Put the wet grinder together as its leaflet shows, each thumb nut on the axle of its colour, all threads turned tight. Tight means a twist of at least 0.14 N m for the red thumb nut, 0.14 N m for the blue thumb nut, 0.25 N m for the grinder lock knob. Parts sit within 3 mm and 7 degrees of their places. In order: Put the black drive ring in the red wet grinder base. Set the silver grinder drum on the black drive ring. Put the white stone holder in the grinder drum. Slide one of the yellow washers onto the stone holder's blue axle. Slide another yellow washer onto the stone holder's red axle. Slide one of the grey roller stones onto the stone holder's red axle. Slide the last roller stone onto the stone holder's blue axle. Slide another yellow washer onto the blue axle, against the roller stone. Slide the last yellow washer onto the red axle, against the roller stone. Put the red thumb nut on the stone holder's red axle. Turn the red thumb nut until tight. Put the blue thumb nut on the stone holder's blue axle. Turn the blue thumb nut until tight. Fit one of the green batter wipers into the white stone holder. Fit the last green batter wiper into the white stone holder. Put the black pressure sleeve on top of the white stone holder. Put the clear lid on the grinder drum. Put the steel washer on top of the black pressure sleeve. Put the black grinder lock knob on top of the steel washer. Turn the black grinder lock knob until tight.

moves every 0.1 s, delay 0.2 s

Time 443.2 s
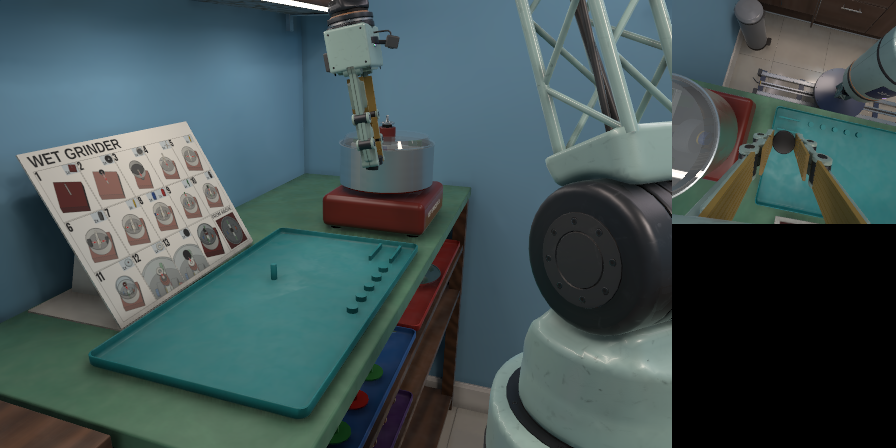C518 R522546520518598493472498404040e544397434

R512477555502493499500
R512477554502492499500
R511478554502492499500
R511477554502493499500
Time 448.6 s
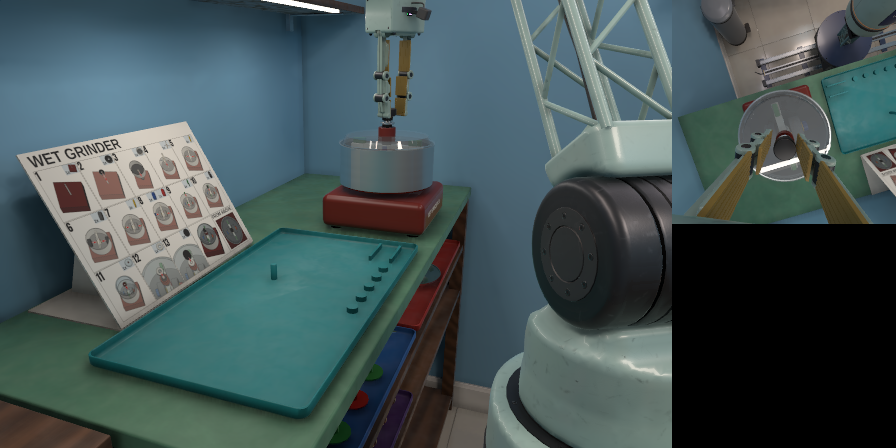C518 R537530572500600500427500432048e556411461

R490501499
R503500486
R514500482
R517499489
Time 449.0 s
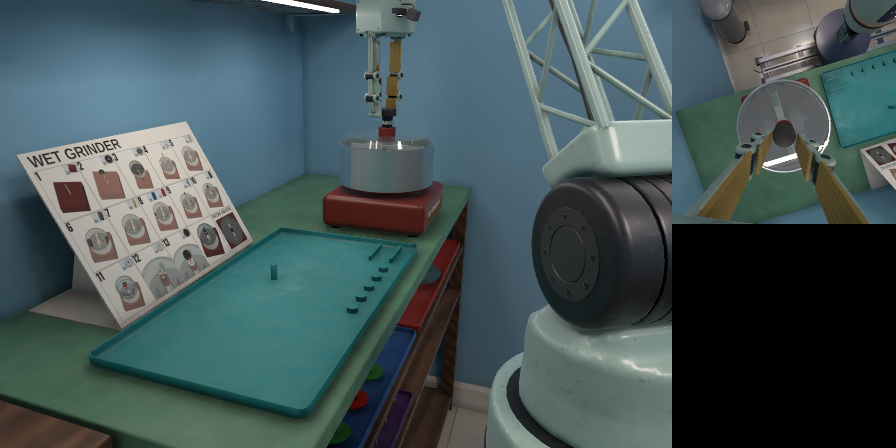C518 R532530575500600499427499432048e554414465

R511499501
R496500515
R485501519
R483501512
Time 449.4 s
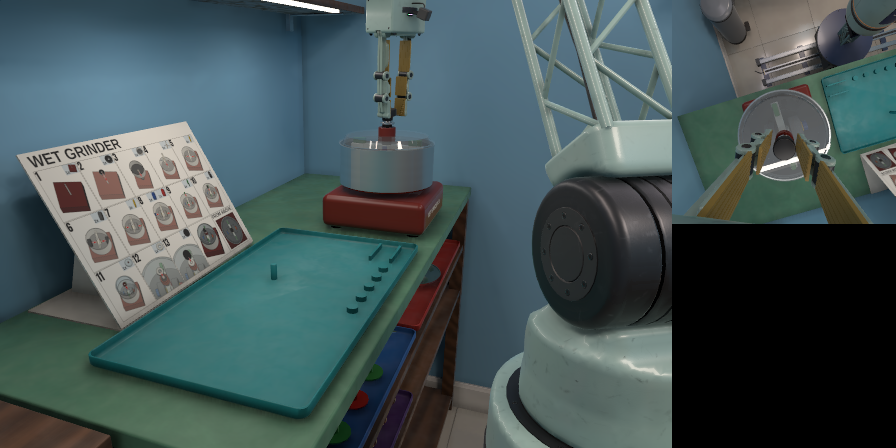C518 R537530572499600500427499432048e557410460

R490500499
R503500486
R514500482
R517499488
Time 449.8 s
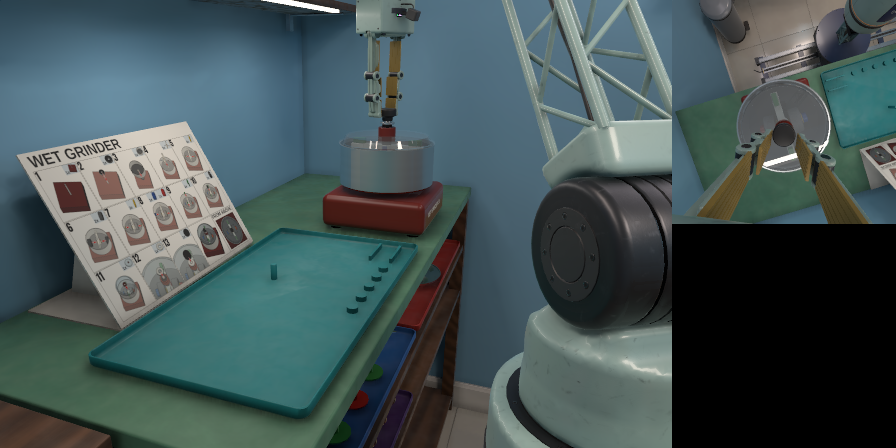C518 R532530575500600499427500432048e554414465

R511499501
R497500515
R485501519
R483501512
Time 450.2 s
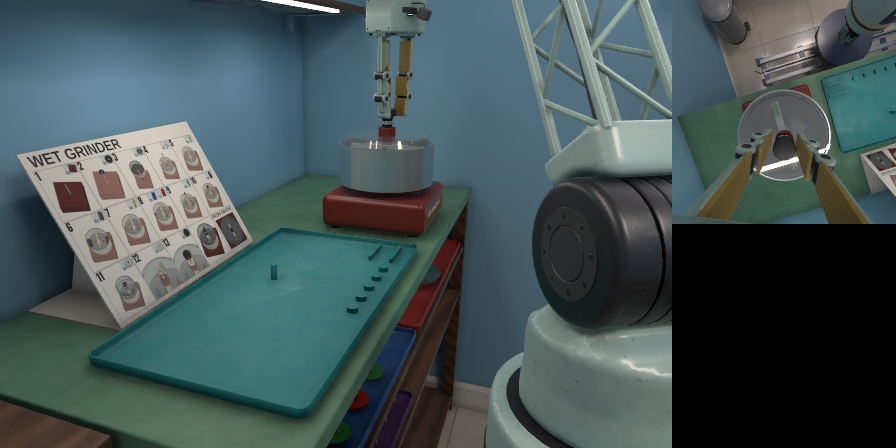C518 R537530572499600500427500432048e557410460

R490500499
R503500486
R514500482
R517499488
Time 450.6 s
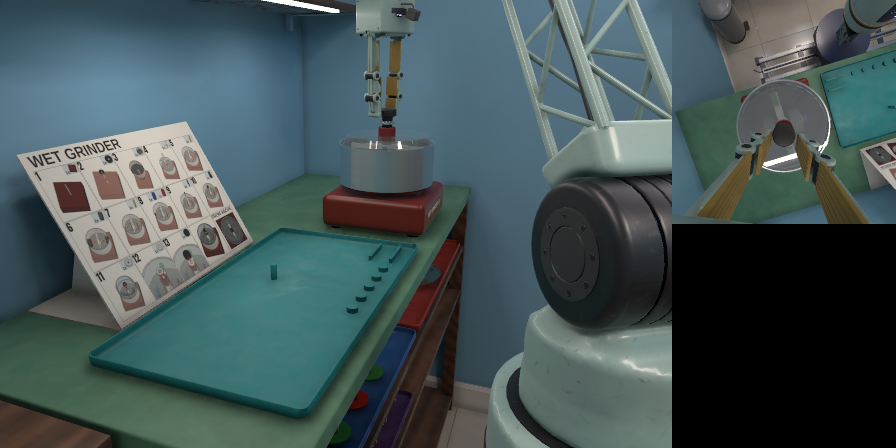C518 R532530575500600499427500432048e554414465

R511499501
R497500514
R485501519
R483501512
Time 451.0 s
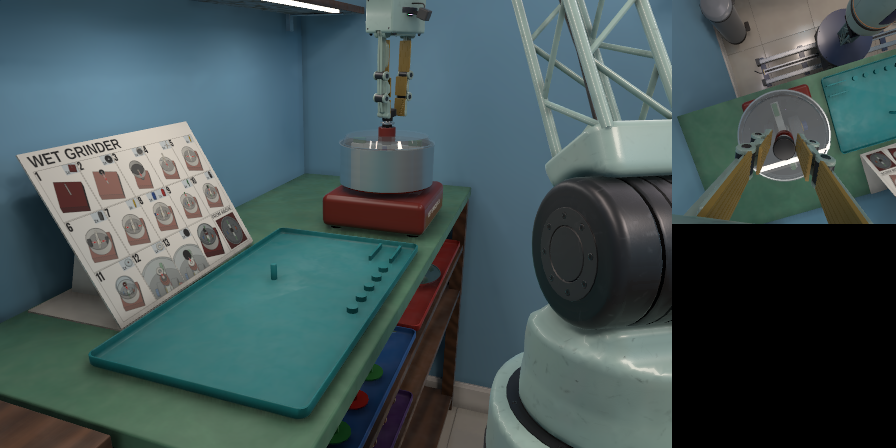C518 R537530572499600500427499432048e557410460

R490500499
R503499486
R514500482
R517500488
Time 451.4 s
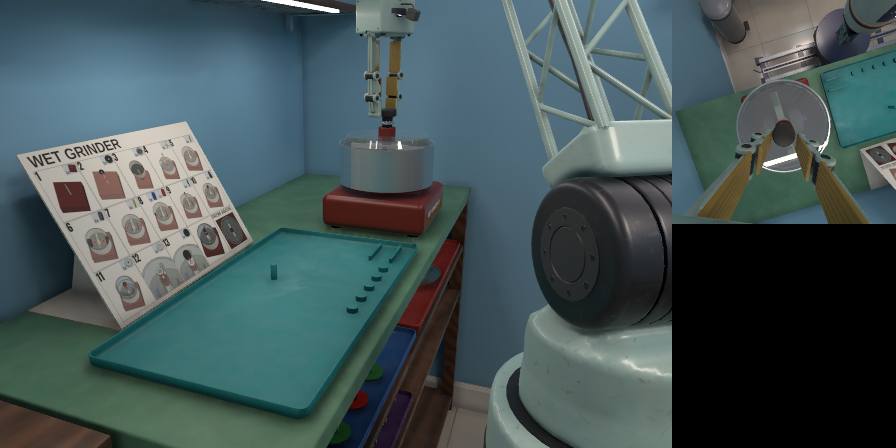C518 R532530575500600499427500432048e554414465

R511499501
R497500514
R485500519
R483500512
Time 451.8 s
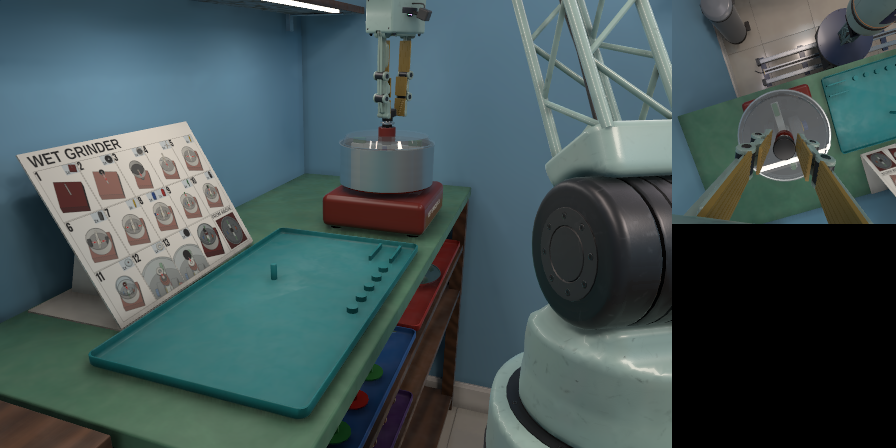C518 R537530572499600500427500432048e557410460

R489500499
R503500486
R515500482
R517500488
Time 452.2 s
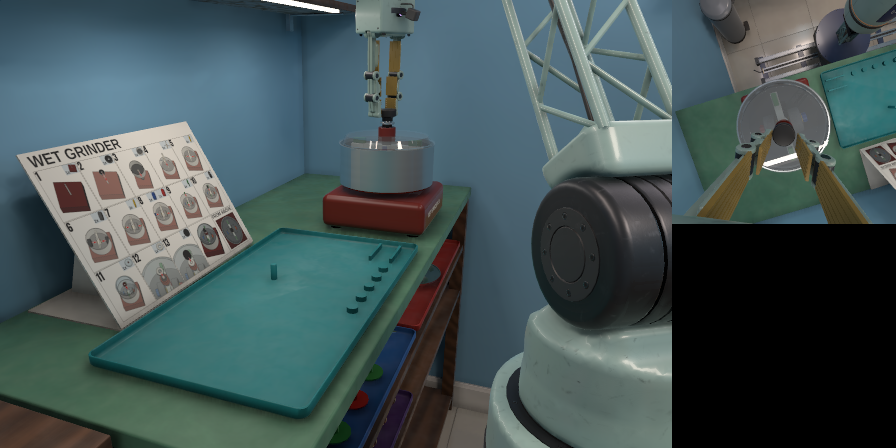C518 R532530575500600499427500432048e554414465

R512499499
R506500505
hold
hold
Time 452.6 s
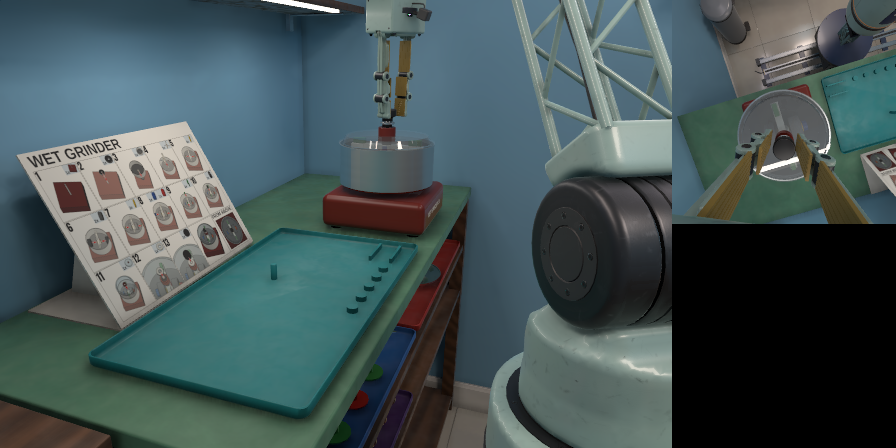C518 R538530572499600500427500432048e557410460

R492500511
R484500518
R482501513
R490500499
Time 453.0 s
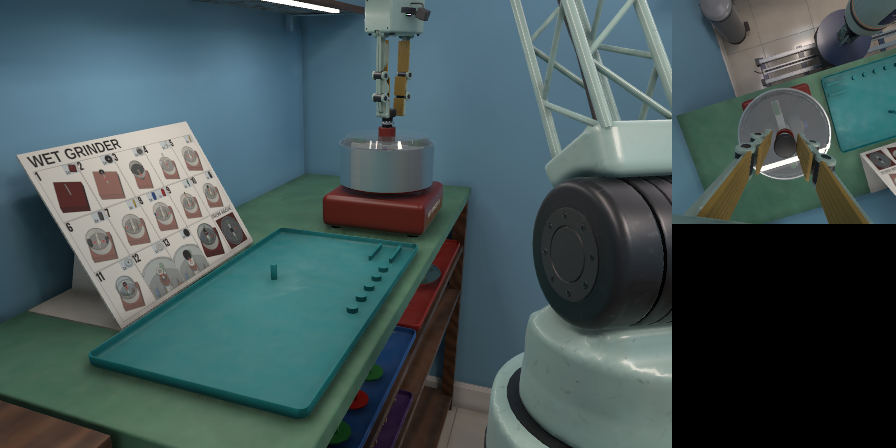C518 R536530574499600500427499431048e556411462

R503500486
R514500482
R517500488
R511499501
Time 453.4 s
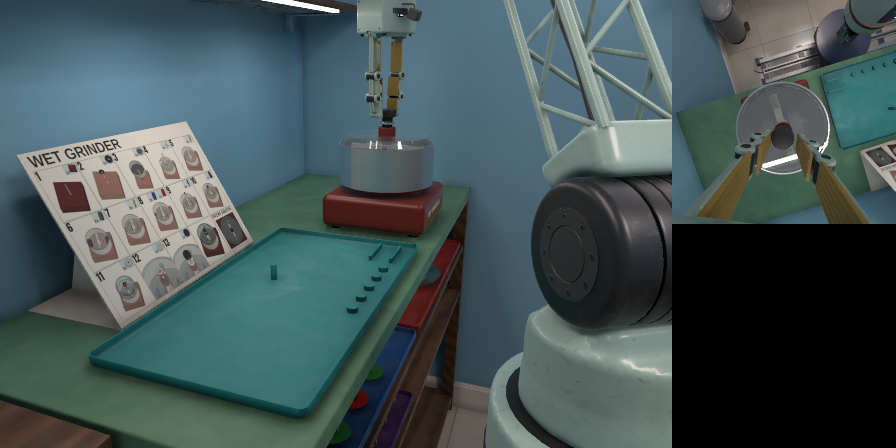C518 R534530574500600500427500431048e554413463

R497500515
R485500519
R483500512
R490500499
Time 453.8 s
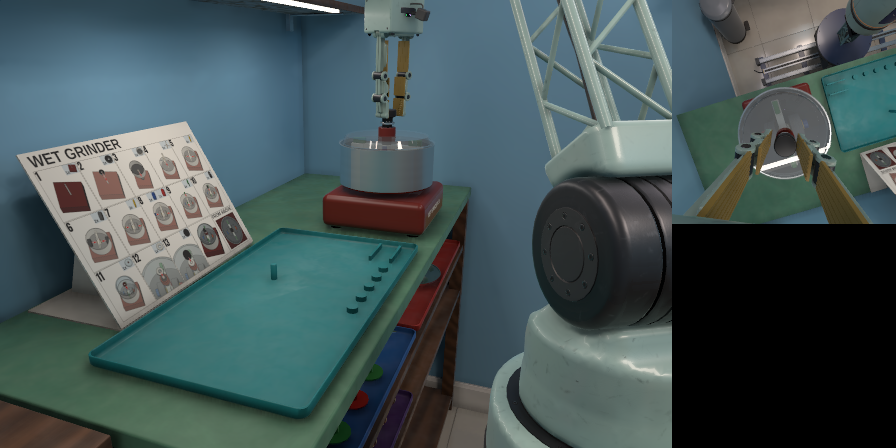C518 R536530574499600500427499431048e556411462

R503500486
R514500482
R517500488
R511499501
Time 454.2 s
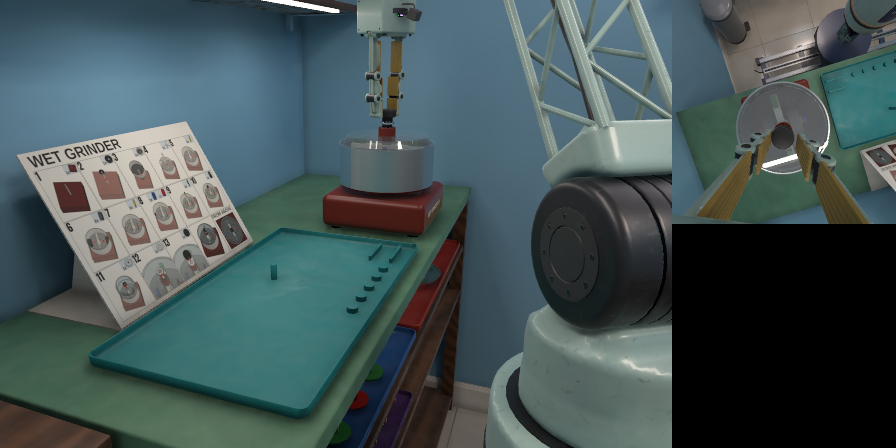C518 R534530574500600500427500431048e554413463

R497500514
R485500518
R483500512
R489500500
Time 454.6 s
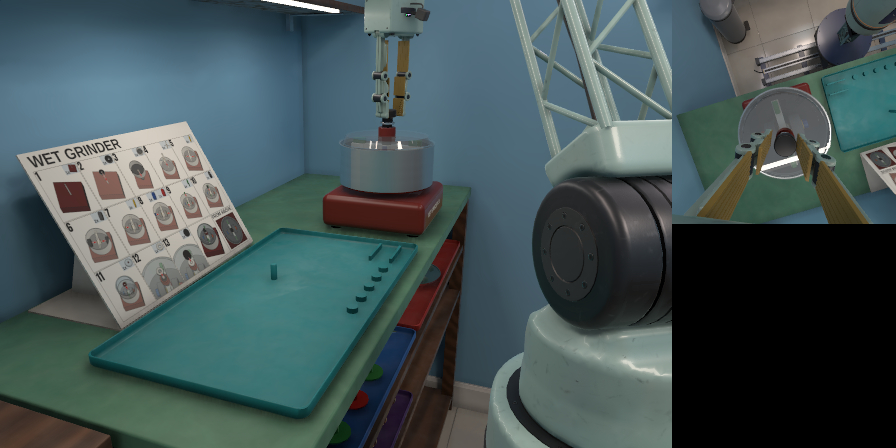C518 R536530574499600500427499431048e556411462

R503500486
R515500481
R517500488
R511500501
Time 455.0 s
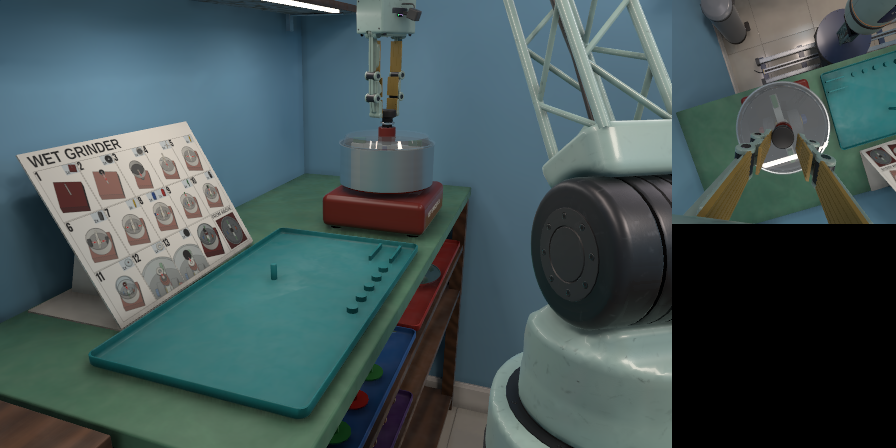C518 R534530574500600500427500431048e554413463

R497500515
R486500518
R483500512
R490500499
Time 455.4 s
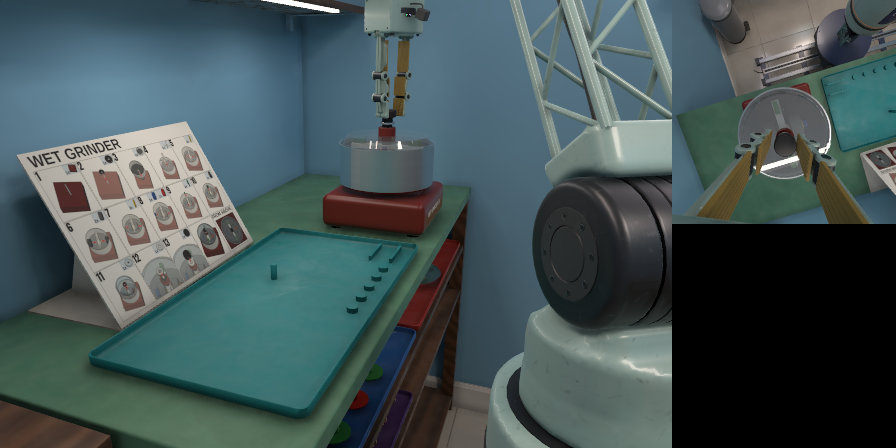C518 R536530574499600500427499431048e556411462

R502500486
R514500482
R517500488
R511500501
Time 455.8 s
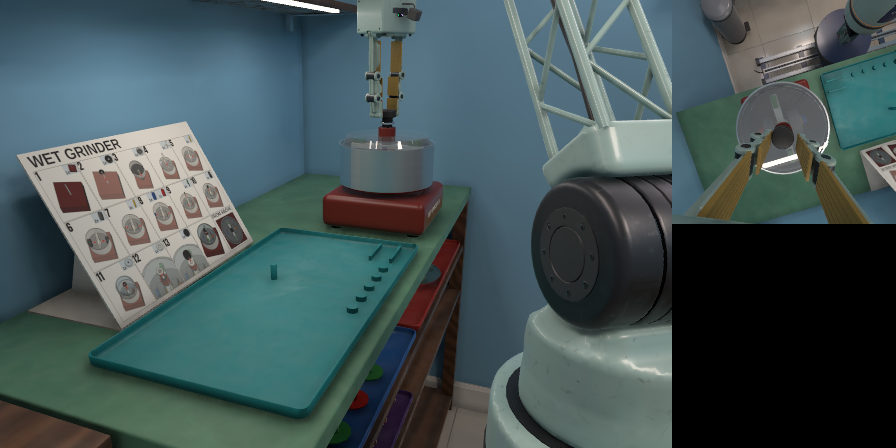C518 R534530574500600500427500431048e554413463

R497500514
R485500519
R483500512
R489500499
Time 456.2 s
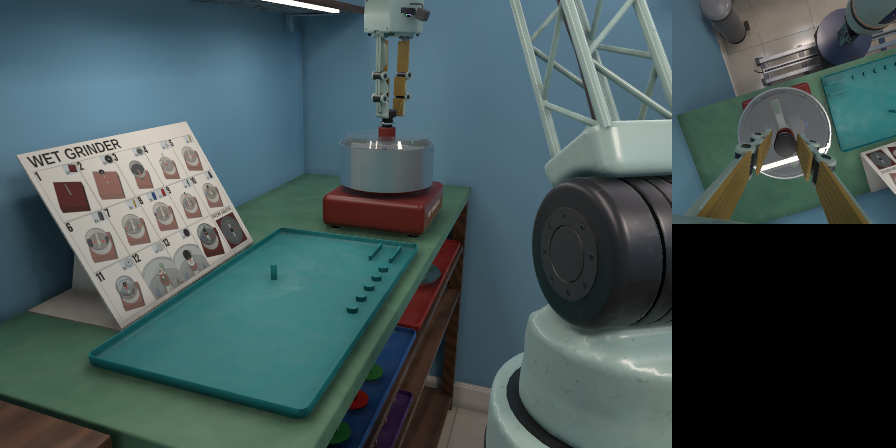C518 R536530574499600500427499431048e556411462

R503500486
R515500482
R517500488
R511499501
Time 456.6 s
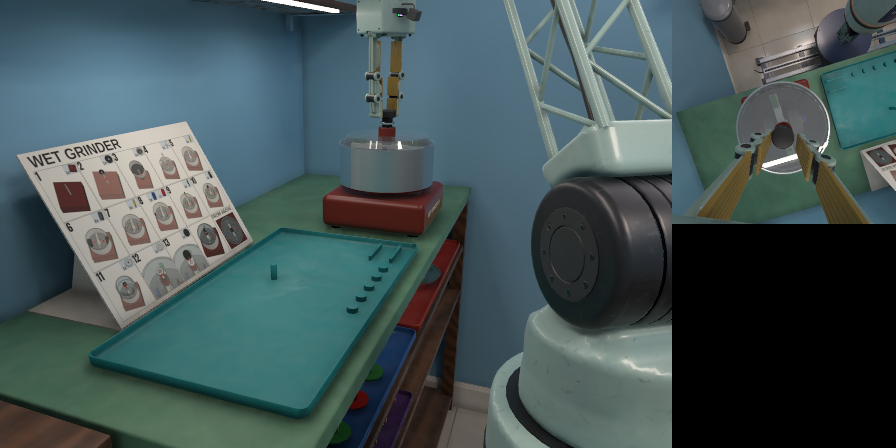C518 R534530574500600500427500431048e554413463

R497500514
R485500518
R483500512
R490500499
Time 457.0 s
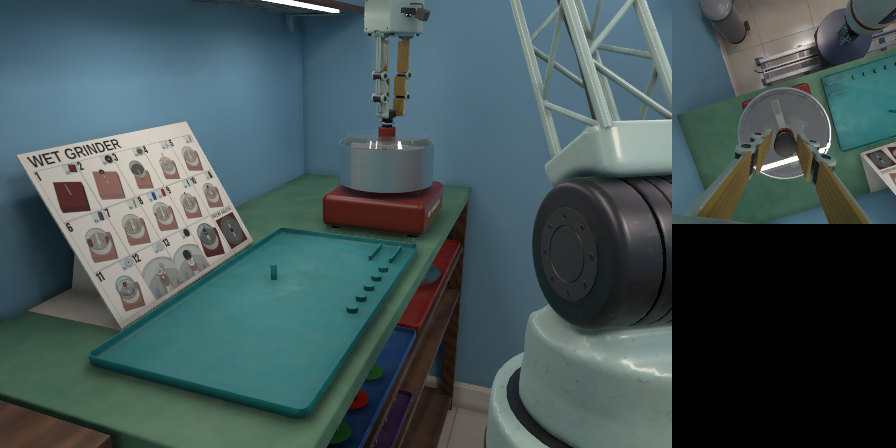C518 R536530574499600500427499431048e556411462

R503500486
R514500482
R517500488
R511500501
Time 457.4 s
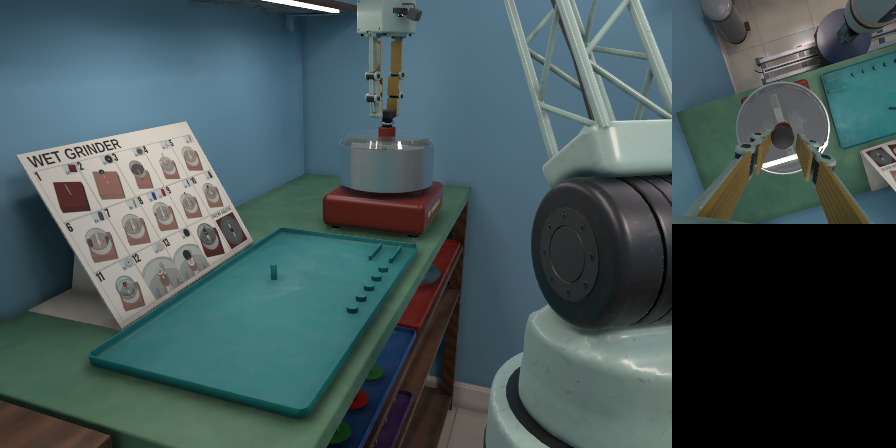C518 R534530574500600500427500431048e554412463

R497500515
R485500519
R483500512
R490500499
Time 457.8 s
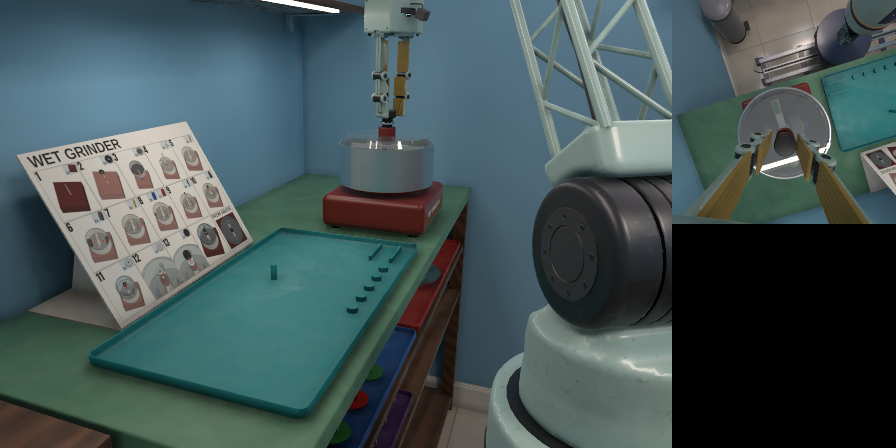C518 R536530574499600500427499431048e556411462

R503500486
R515500482
R517500488
R511499501
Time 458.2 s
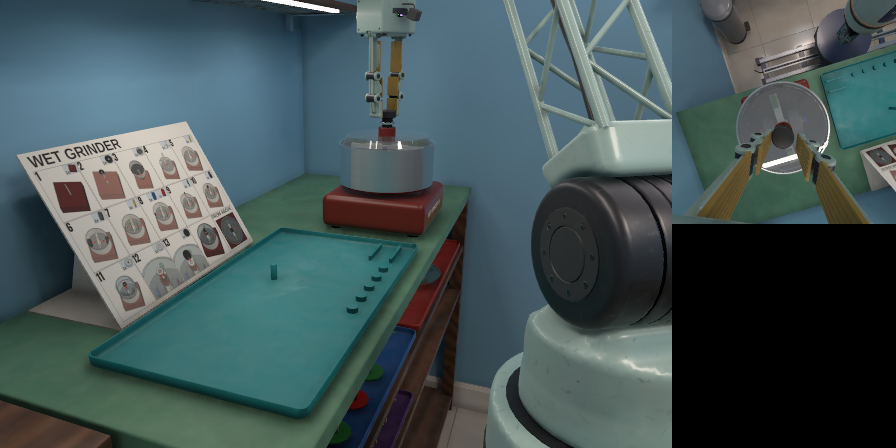C518 R534530574500600500427500431048e554413463

R497500515
R485500518
R483500512
R490500499
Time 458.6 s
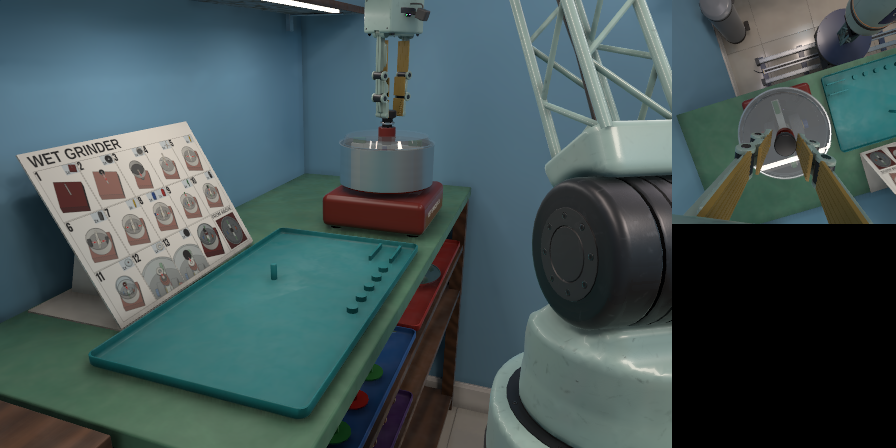C518 R536530574499600500427499431048e556411462

R503500486
R514500481
R517500488
R511499501
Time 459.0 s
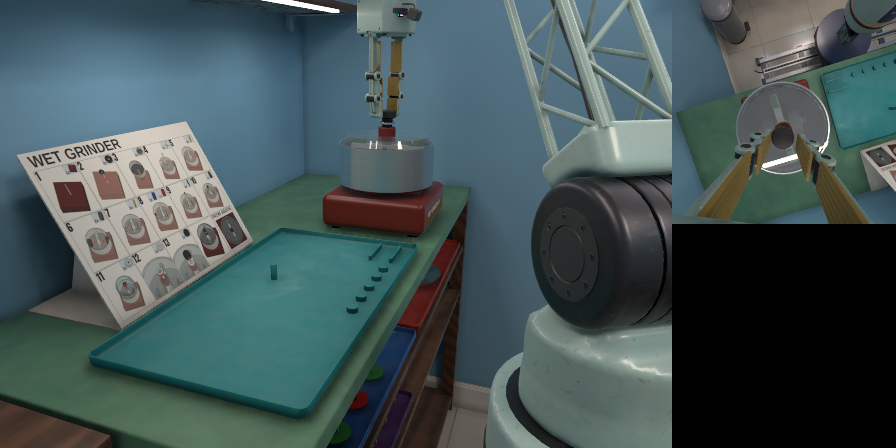C518 R534530574500600500427500431048e554413463

R497500515
R485500519
R483500512
R489500500
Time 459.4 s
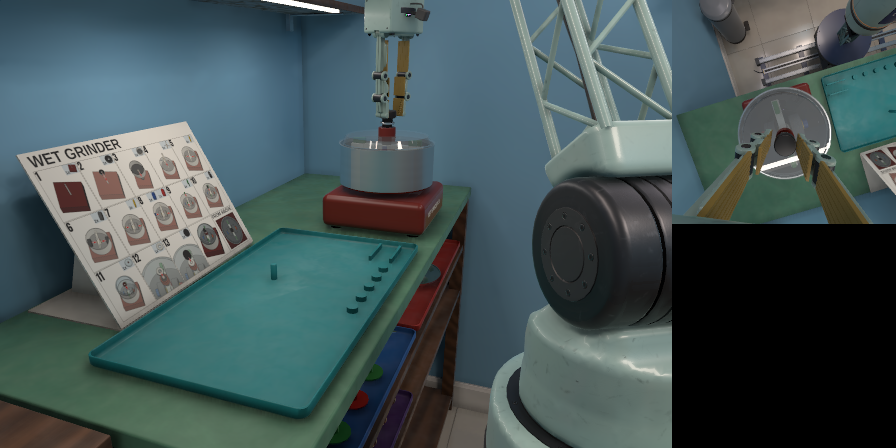C518 R536530574499600500427499431048e556411462

R503500486
R514500482
R511499490
R501499504
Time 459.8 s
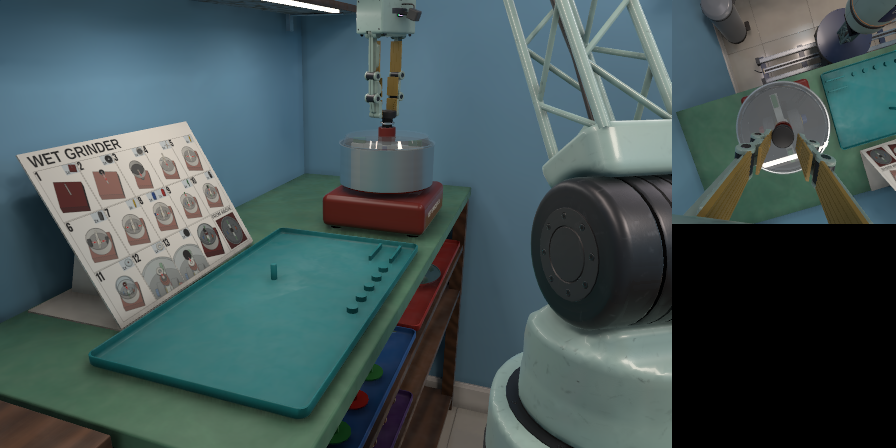C518 R534530574500600500427500431048e554413463

R496501509
R498501504
hold
hold
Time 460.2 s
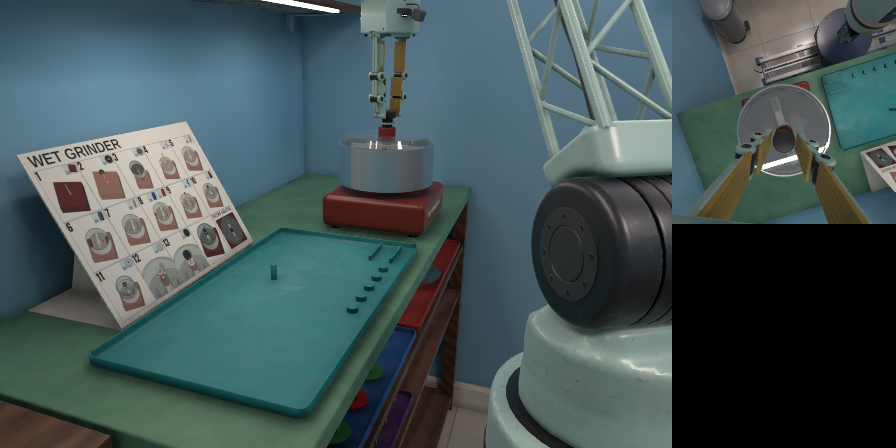C518 R535530574500600500427500432047e555412462

R500500500500500500486
hold
hold
hold
hold
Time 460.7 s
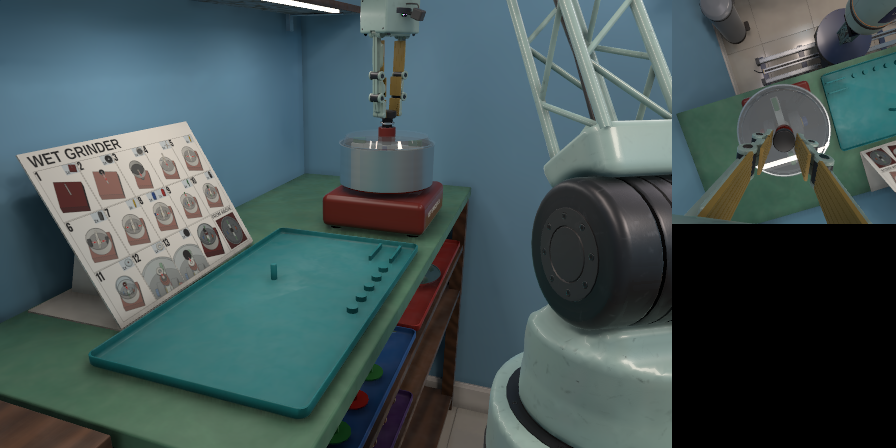C518 R535530574500600500427500432041e555412463

hold
R500500500500503500500
R500500500500517500490
R500500500500533500500
R500500500500542500500
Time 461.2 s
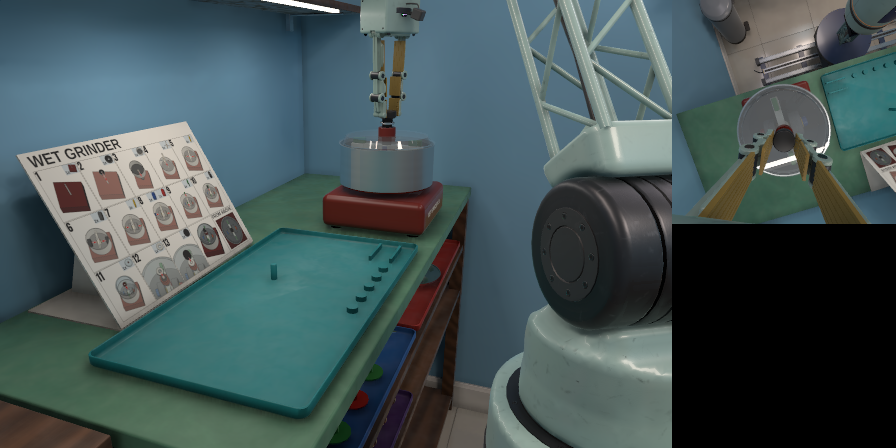C518 R535530574500600500426500432040e555412463

R500500500500544500500
R500500500500544500500
R500500500500545500500
R500500500500545500500
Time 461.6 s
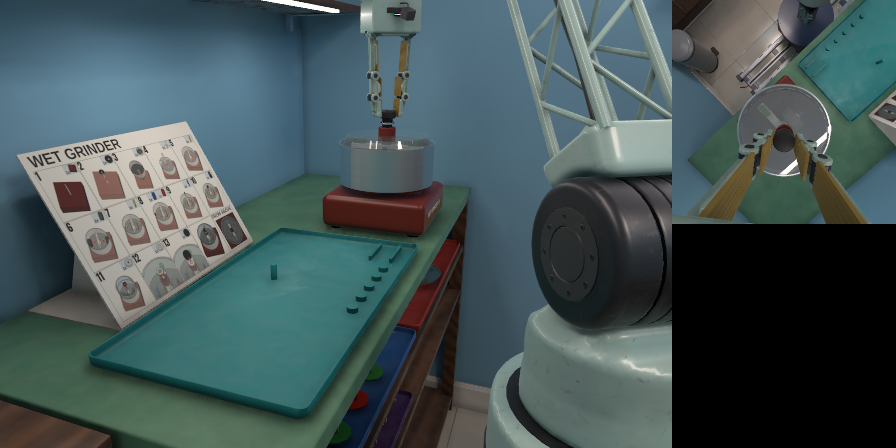C518 R535530574500600500403500477040e555412463

R500500500500545500500
R500500500500545500500
R500500500500545500500
R500500500500545499500
